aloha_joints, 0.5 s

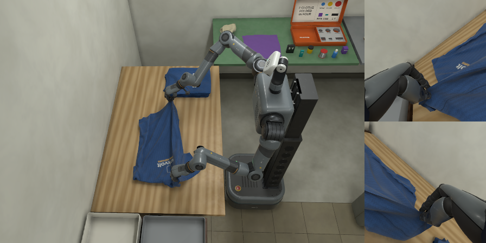R joints 86 72 -115 104 27 -29 94, 658 -230 138, 14 2 -99, 98 10 14, 0, tips 15 37 124, 24 51 125, 6 50 126, -13 47 121. L joints 7 19 3 113 11 -76 12, 583 342 140, 14 2 -99, -98 -10 -15, 0, tips 16 -37 125, 24 -54 125, 6 -52 127, -13 -48 121. Torso joints 686. Base. Camera 443 1104 1758, 6 -58 -81, -100 -4 -5
[0.128, 0.329, 0.046, 1.978, 0.194, -1.318, 0.216, 0.00, 0.016, -0.037, 0.125, 0.024, -0.054, 0.125, 0.006, -0.052, 0.127, -0.013, -0.048, 0.121, 1.501, 1.250, -2.007, 1.814, 0.468, -0.503, 1.640, 0.00, 0.015, 0.037, 0.124, 0.024, 0.051, 0.125, 0.006, 0.050, 0.126, -0.013, 0.047, 0.121, 0.686, 0.000, 0.000, 0.000]

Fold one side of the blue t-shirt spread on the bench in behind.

[0.229, 0.355, 0.061, 1.921, 0.217, -1.319, 0.213, 0.00, 0.021, -0.070, 0.110, 0.023, -0.035, 0.117, 0.006, -0.039, 0.120, -0.013, -0.048, 0.121, 1.548, 1.253, -1.995, 1.776, 0.530, -0.485, 1.590, 0.00, 0.021, 0.068, 0.110, 0.022, 0.033, 0.116, 0.006, 0.039, 0.119, -0.013, 0.048, 0.121, 0.686, 0.000, 0.000, 0.000]
